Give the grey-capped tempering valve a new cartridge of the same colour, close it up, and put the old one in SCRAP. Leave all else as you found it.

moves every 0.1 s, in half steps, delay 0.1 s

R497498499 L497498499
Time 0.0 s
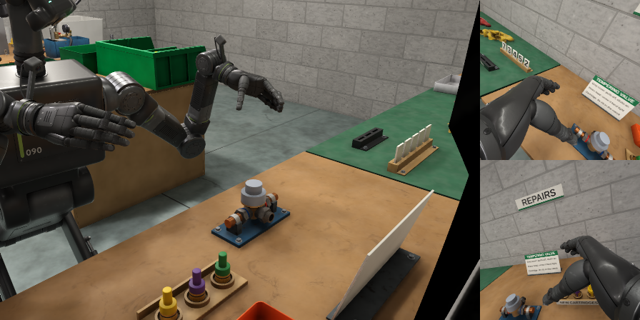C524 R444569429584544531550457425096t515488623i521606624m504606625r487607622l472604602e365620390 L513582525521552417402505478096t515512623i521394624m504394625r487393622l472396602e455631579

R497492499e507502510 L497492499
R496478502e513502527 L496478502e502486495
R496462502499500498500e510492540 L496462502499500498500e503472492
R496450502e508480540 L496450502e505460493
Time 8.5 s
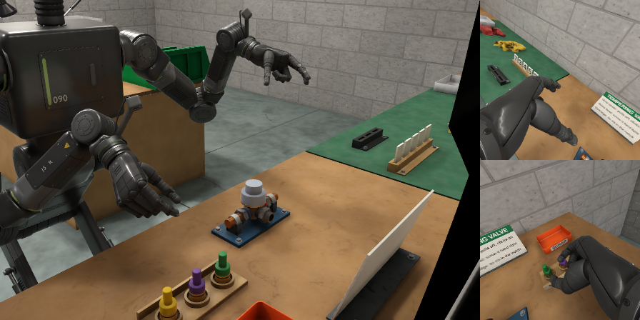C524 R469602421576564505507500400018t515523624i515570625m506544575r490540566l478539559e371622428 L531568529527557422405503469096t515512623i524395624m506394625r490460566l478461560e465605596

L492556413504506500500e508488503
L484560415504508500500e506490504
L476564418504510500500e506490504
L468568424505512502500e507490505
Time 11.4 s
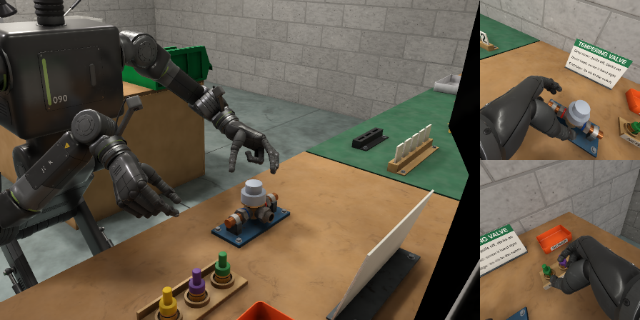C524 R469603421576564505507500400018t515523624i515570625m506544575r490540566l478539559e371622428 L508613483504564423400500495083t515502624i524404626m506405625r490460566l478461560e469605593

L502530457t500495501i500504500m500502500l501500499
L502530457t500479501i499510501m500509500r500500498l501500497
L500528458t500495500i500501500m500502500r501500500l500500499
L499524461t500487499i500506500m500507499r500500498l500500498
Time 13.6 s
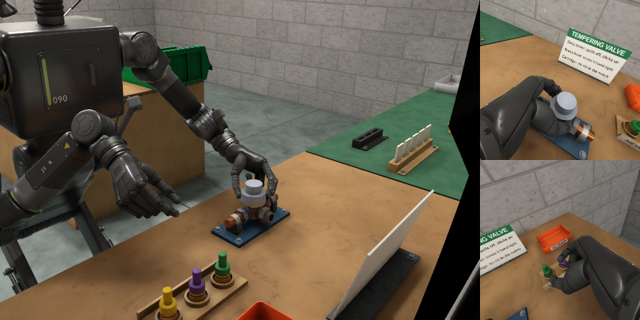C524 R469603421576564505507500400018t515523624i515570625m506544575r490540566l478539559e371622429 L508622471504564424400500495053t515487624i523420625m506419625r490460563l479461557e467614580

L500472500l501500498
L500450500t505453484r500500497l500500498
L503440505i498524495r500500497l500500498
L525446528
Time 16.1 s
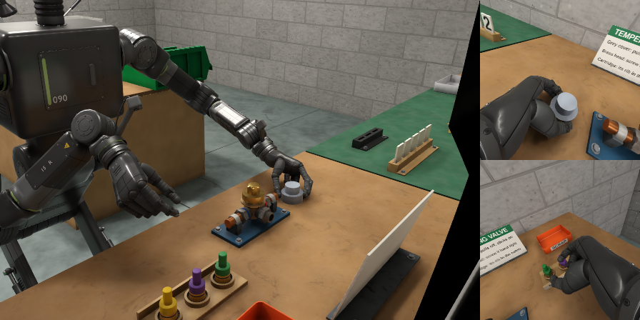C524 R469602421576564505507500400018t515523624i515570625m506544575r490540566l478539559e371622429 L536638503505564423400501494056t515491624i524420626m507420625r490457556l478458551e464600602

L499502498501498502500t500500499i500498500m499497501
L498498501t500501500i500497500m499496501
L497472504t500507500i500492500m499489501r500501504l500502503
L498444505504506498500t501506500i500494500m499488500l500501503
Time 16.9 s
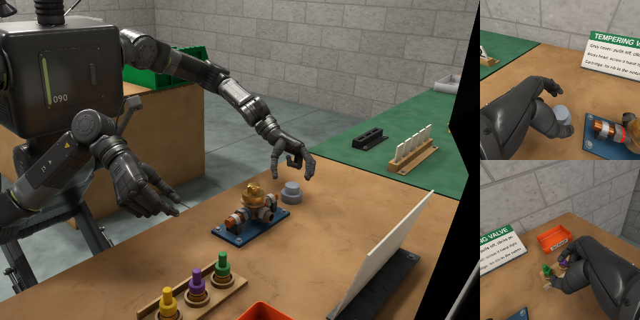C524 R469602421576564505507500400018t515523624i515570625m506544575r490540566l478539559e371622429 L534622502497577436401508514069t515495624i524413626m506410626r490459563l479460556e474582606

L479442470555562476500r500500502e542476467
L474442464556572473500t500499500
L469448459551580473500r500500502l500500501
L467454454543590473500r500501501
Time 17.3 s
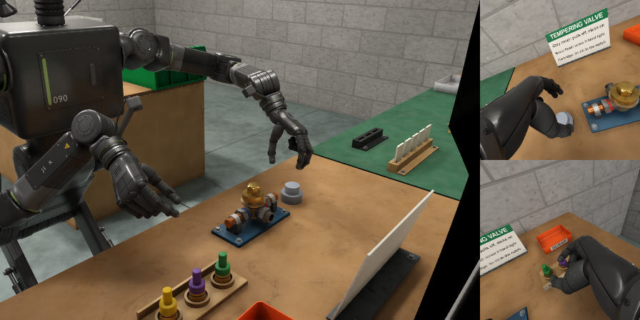C524 R469603421576564505507500400018t515523624i515570625m506544575r490540566l478539559e371622428 L529611497492597475422509562066t515494624i524413626m507413625r490459565l478460558e485573599

L466464452531598476500
L463472451520602482500l501501501
L464482453510604489500
L465490455505606496500
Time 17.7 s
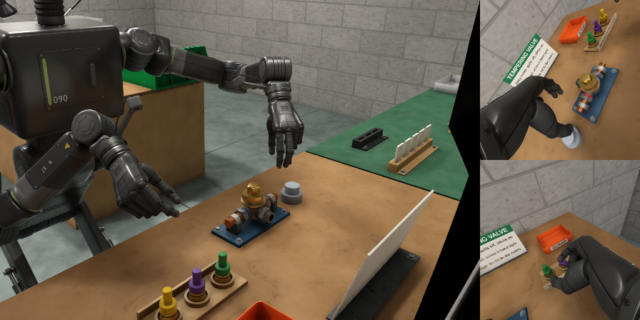C524 R469603421576564505507500400018t515523624i515570625m506544575r490540566l478539559e371622429 L522605488499600499483500599066t515494624i524413626m507413625r490460566l478461559e494577584

L464492453499606498500
L464494453500606500500
L466494452500606500500
L466494452500606500500
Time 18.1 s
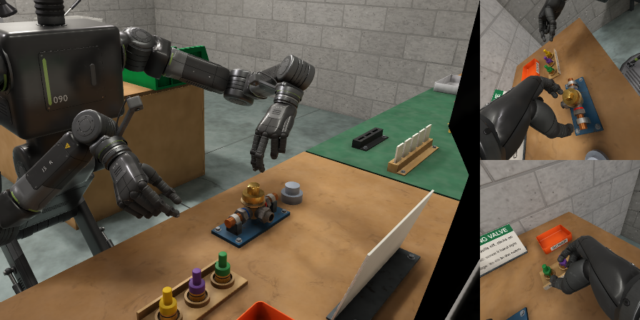C524 R469603421576564505507500400018t515523624i515570625m506544575r490540566l478539559e371622429 L515604478500600501558500582066t515494624i524413626m507413625r490460566l479461559e499580563

L468500460499604498500e514462391
L472512469499606498500e513438407
L482524480500606500500e508428414
L490536489500604500500e501432418
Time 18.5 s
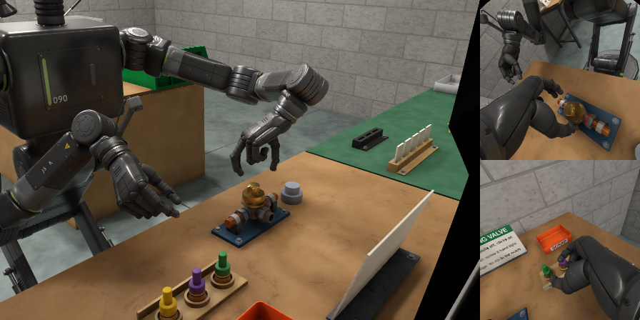C524 R469603421576564505507500400018t515523624i515570625m506544575r490540566l478539559e371622429 L509607470500600500600500507066t515494624i524413626m507413625r490460566l479461559e502569535

L496544495500598500500e493444426
L498546501500584500500e489458441
L498544501500566500500e488476452
L498544501500548500500e488488466
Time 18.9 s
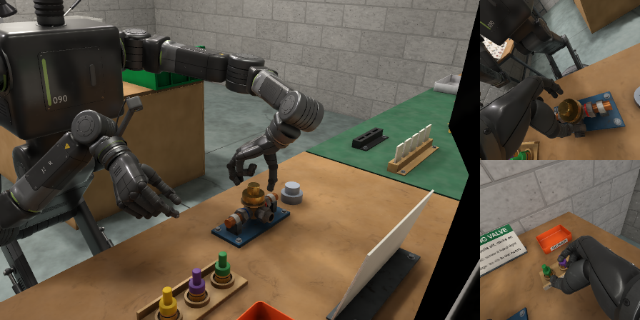C524 R469603421576564506507500400018t515523624i515570625m506544575r490540566l478539559e371622429 L509616469500600500585500448066t515494624i524413626m507413625r490460566l479461559e501560523

L498536501500532500500e491498477
L498518501e495500489
hold
hold
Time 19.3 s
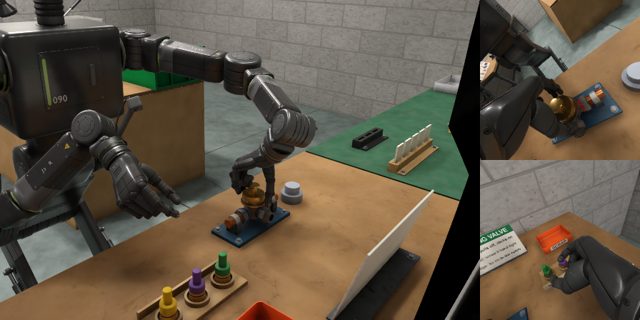C524 R469603421576564506507500400018t515523624i515570625m506544575r490540566l478539559e371622429 L509621469500600500577500436066t515494624i524413626m507413625r490460566l479461559e499560519

hold
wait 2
L497498504
hold
hold
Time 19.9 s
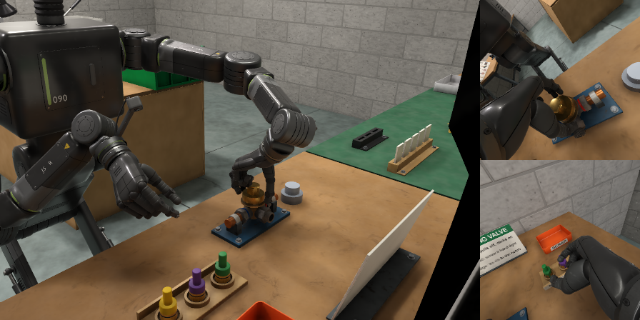C524 R469603421576564506507500400018t515523624i515570625m506544575r490540566l478539559e371622429 L509622469500600500577500436066t515494624i524413626m507413625r490460566l479461559e500559520

hold
Lt500494500i500503500m500505500
hold
Li500504500m500505500
Lt500495500i500504500m500505500
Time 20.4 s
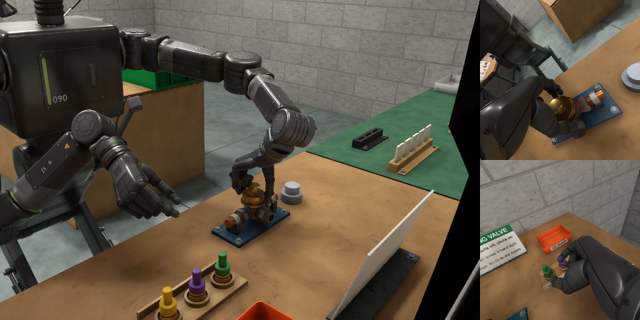C524 R469603421576564506507500400018t515523624i515570625m506544575r490540566l478539559e371622429 L509622470500600500577500436059t515490624i524415626m507416625r490460566l479461559e500559520

L498498501500498500500t500496500i500504500m500505500
Lt500496500i500504500m500505500
Lt500501500i500505500m500501500
L498498501500498500500i500505500
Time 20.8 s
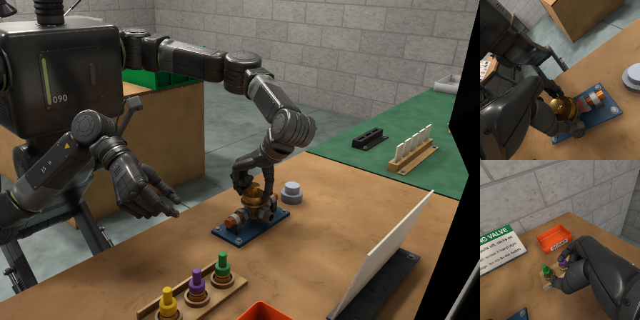C524 R469603421576564506507500400018t515523624i515570625m506544575r490540566l478539559e371622429 L509622470500600500578500437051t515486624i524420626m507421626r490460566l479461559e500560520

Li500505499
L497498499499496498500t501485498i499507498m500508498r500499499l500500499
L497496499499490498500t502470494i499514497m499515496r500500497l500500497
L498496501500482500500t503460488i498520496m499520494
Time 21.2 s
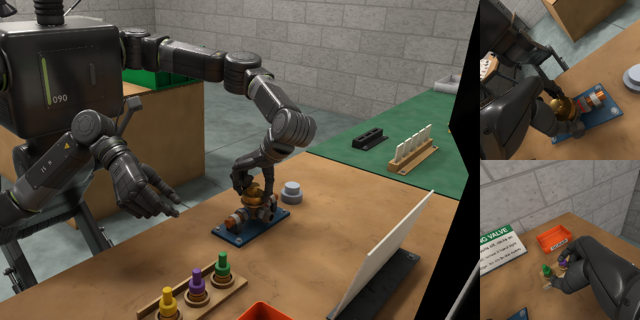C524 R469603421576564506507500400018t515523624i515570625m506544575r490540566l478539559e371622429 L508622470500600500579500439048t515485624i524423625m507422625r490460565l479461559e500560521

L497496499500474500500i498520496r500500497l501499497
L497496499498464501500t506460487i497521495m499521493r500500497l501499498
L496496500498448501500t509461488r500500497l501499498
L495496498500428500500r500500497l500500498e515502550
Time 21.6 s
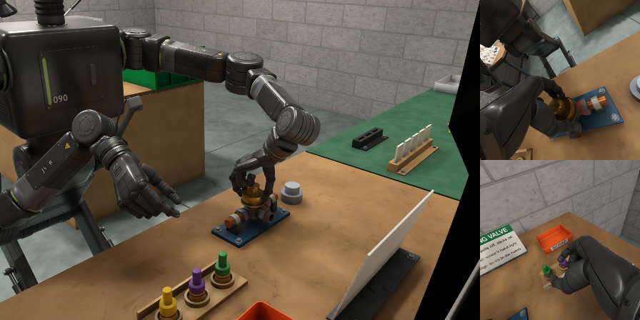C524 R469603421576564506507500400018t515523624i515570625m506544575r490540566l478539559e371622429 L509622470500600500591500458045t511484624i525424625m506422625r490460562l479460555e501561526

L496496497499406498500
L497496499499390498500t507460487r500499497l500500498
L498496501498382501500e513502616
L501496502498380501500
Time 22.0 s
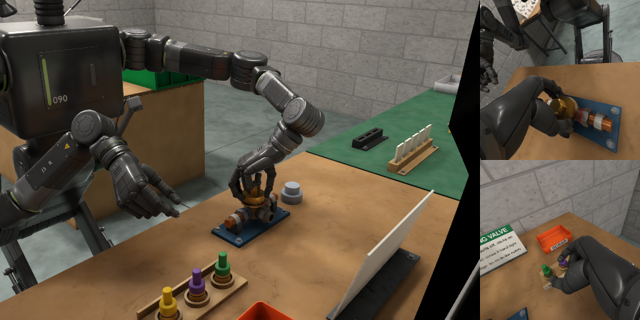C524 R469603421576564506507500400018t515523624i515570625m506544575r490540566l478539559e371622429 L508622469501600501596499528045t517484624i524424625m505424625r490460558l479460553e505562545

L501496502500386500500t503460487m501519494r499499498l500499498
L499496503499392498500e494472589
L498494501497404499500
L498494501497422499500t502460487r500498499l500499499
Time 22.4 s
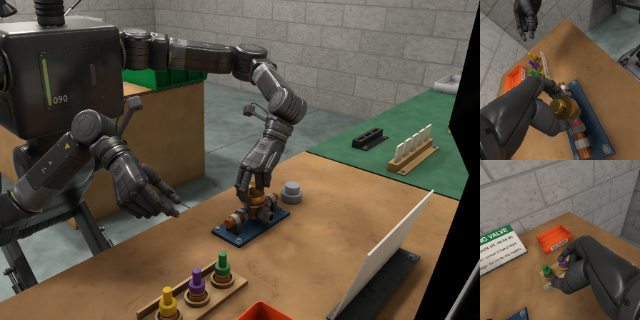C524 R469603421576564506507500400018t515523624i515570625m506544575r490540566l478539559e371622429 L508621469500600501545499589046t516484624i524424625m506423625r490459556l478459551e504557564

L499496503499432498500e495472531
L499496503499434498500
L499496503500436500500e498476510
L499494503502438499500
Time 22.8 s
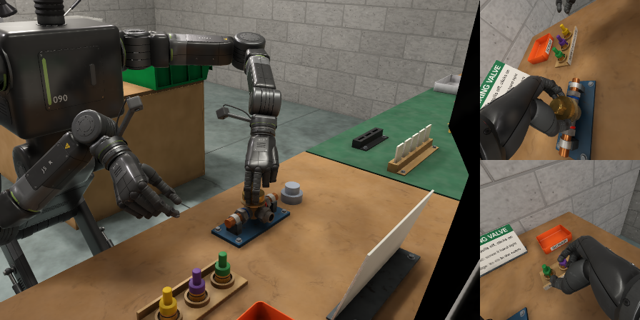C524 R469603421576564506507500400018t515523624i515570625m506544575r490540566l478539559e371622429 L508621469500600500501500600046t515484624i525424625m506423625r490457556l478458550e503553568

L499494503501438497500
L499496503501432497500
L501494502501420497500e507506472
L501494502501412497500
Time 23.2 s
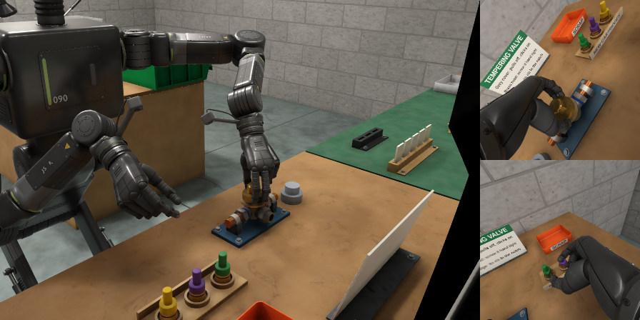C524 R469603421576564506507500400018t515523624i515570625m506544575r490540566l478539559e371622429 L508621469499600500450499586046t515483624i525424625m506423625r490457556l478458550e504553566

L501494502501400497500
L501494502501388497500e508514405
L499492503501380497500
L498492501501378497500e497518391
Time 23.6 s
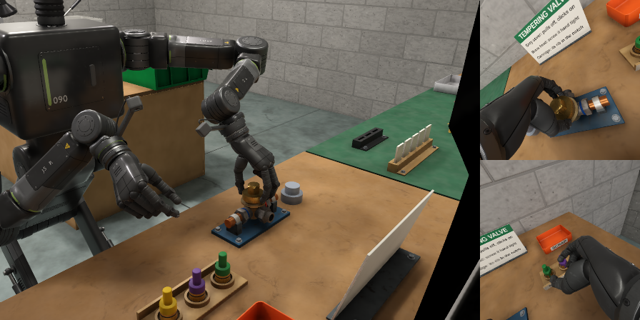C524 R469603421576564505507500400018t515523624i515570625m506544575r490540566l478539559e371622429 L508621469499600500408499538046t516484624i525424625m507423625r490457556l478458550e505555554

L498492501502380499500e489512394
L498492501502382499500e485478399
L499492503502382499500e480446403
L497492504501382497500e476434412
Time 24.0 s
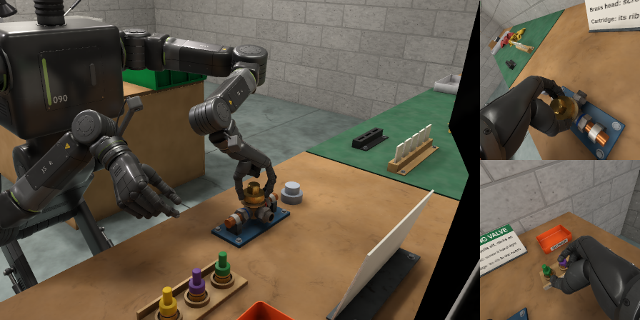C524 R469603421576564506507500400018t515523624i515570625m506544575r490540566l478539559e371622429 L508621469499600500412499452046t516484624i525424625m507423625r490457556l478458550e504556532

L498490501501416497500e480452443
L498490501500462500500e490478474
hold
hold
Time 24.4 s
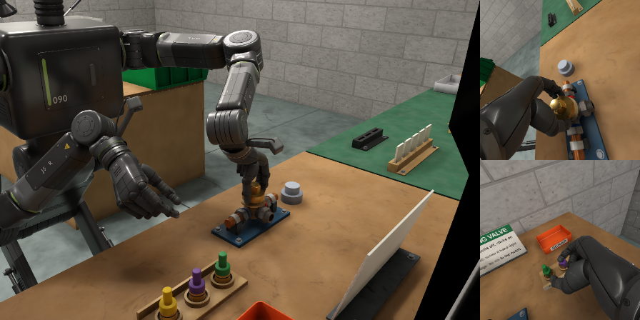C524 R469603420576564506507500400018t515523624i515570625m506544575r490540566l478539559e371622429 L508621469500600500455500411046t515484624i525424625m507423626r490457556l478458550e500547520

Lt503464489i497519496m499518494
L496492502499502498500t501483497i498509499m500508498e498488496
L496492502499506498500t500501500i500499500m501500500e497478499
L496492502502508499500t500501500m501499500e496480497
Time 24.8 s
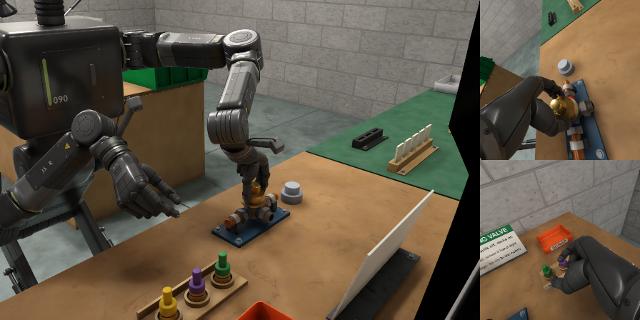C524 R469603421576564506507500400018t515523624i515570625m506544575r490540566l478539559e371622429 L508621469500600499454500411047t515484624i524423626m506423626r490457556l478458550e500545519

L498492501502518499500t499501500i500499500m500498500e499484503
L498496501500532500500t499501500i500498500m500498500
L498498501500556500500t499503500i500496500m500496500
L498500501500578500500t500509500i500491500m500492500r500502504l500502504
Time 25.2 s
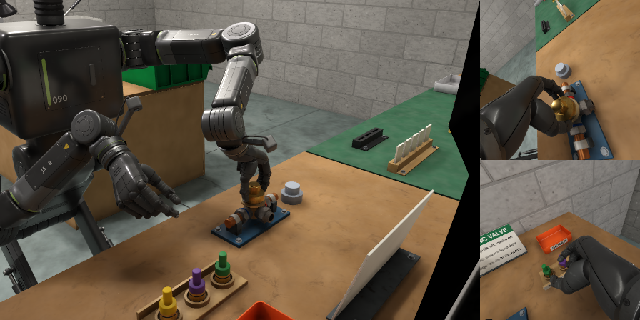C524 R469603421576564506507500400018t515523624i515570625m506544575r490540566l478539559e371622429 L508620470500600500442500418051t515487624i525421626m507420626r490457556l478458550e500543520

L499500503500600500500t500506500i499493500m500494500l500501503
L499500503500614500500t500503500i499497500m499497500r500502507l501502506
L498500501500618500500t500499500l501501502
L498498501500620500500r500500504l501502503e510486599
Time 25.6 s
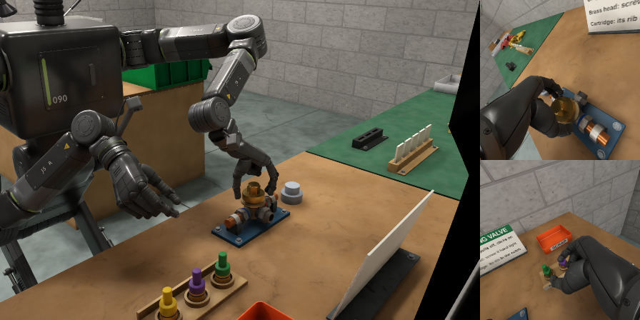C524 R469603421576564506507500400018t515523624i515570625m506544575r490540566l478539559e371622429 L508620470500600500401500486065t515493625i524414626m506414626r490459561l478460555e504538537

L498498501500620500500t500499500r500500502l501501503
L498498501500618500500r500500502e498490598
L498498501500606500500r500500502
L498498501500596500500l500500501e491480551
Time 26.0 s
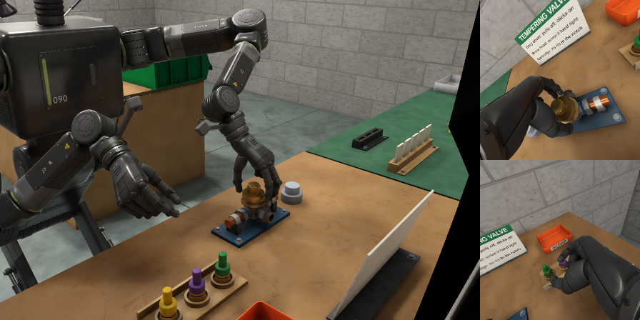C524 R469603421576564506507500400018t515523624i515570625m506544575r490540566l478539559e371622429 L508621470500600501419500558063t515492625i524414626m506414626r490459564l479462558e504536553

L498500501499582503500
L499498498498562501500
L501496497498544501500
L502496499500538500500l500499501
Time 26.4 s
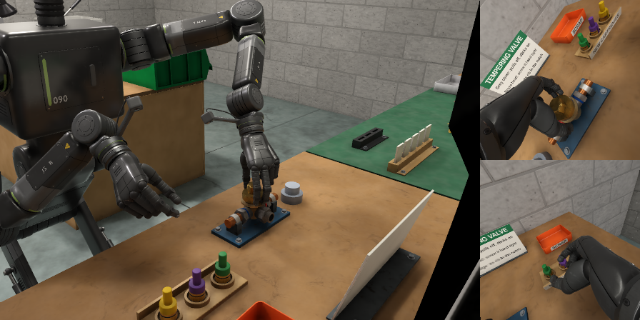C524 R469603421576564506507500400018t515523624i515570625m506544575r490540566l478539559e371622428 L508621470500600500467500594063t515492625i524414626m506414626r490459566l479462559e503531560

L502496499500536500500e500498500
L499498498499538498500e509540518
L498500501500540500500e512568534
Re498500501 L496498502502550499500e512582530
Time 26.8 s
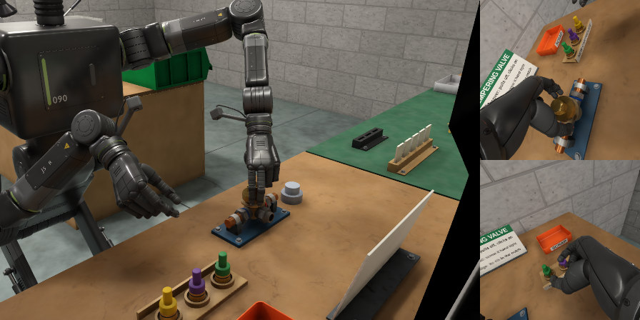C524 R469603421576564506507500400018t515523624i515570625m506544575r490540566l478539559e371622429 L509621469500600500494500600063t515492625i524414626m506414626r490459566l479461560e503531560

L496498502500560500500
L498498501498566501500
L497498499500572500500
L497498499499590498500e508532443
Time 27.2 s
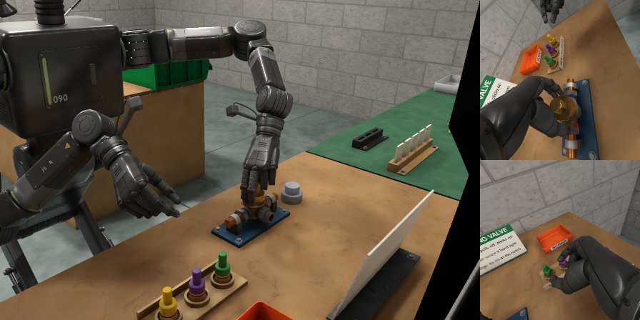C524 R469603421576564506507500400018t515523624i515570625m506544575r490540566l478539559e371622429 L509621470500600500540500591063t515492625i524414626m506414626r490459566l479461560e505549560

L497498499499604498500
L497498499500614500500
L497498499502618499500e495516383
L497498499502622499500
